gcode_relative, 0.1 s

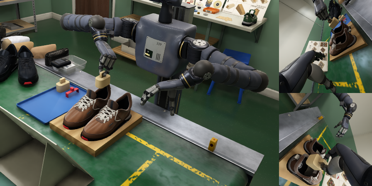R 485 -19 1019, 40 1 -92, -2 100 0, 3, tips 15 33 124, 16 56 126, 7 45 63, -10 43 56, -22 42 51. L 519 301 1002, 41 -2 -91, -37 91 -19, 96, tips 15 12 123, 21 -106 124, 4 -106 125, -13 -107 122, -28 -104 102. Base. Camera 1322 759 1608, -71 -49 -51, -61 79 9

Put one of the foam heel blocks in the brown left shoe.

T1 G91 G1 X0.6 Y11.6 Z0.0 A0.0 B0.0 C0.0 S0.1
